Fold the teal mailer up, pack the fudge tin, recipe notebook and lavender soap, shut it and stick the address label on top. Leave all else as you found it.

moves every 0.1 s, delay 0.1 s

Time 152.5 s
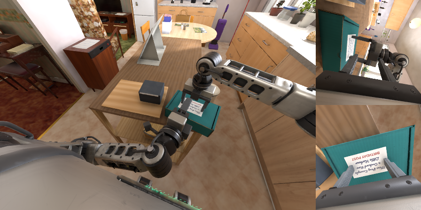C551 R540595328500600500585500447088e589542275 L526574311552512585506401510060e432594276 E519550

R510457494
R520458487
R535468479
R546476472
R552480468
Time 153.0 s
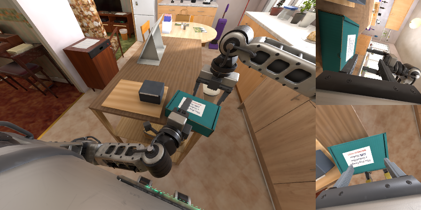C551 R554576320500600500585500447088e602534267 L526574311552512585506401510060e432594276 E519550

R549482470e536484462
R530489481e522483475
R510497493
hold
R500500500
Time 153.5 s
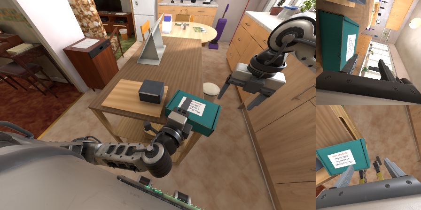C551 R568570311500600500585500447088e612528256 L526573311552512585506401510060e432594276 E519550

hold
hold
hold
hold
hold
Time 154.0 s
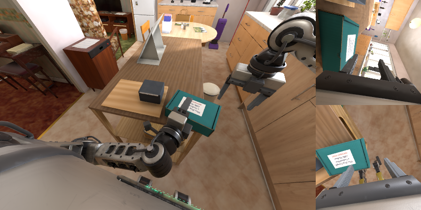C551 R568570311500600500585500447088e612528256 L526573311552512585506401510060e432594276 E519550

hold
hold
hold
hold
hold
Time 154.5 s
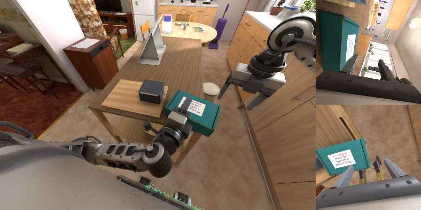C551 R568570311500600500585500447088e612528256 L526573311552512585506401510060e432594276 E519550

done
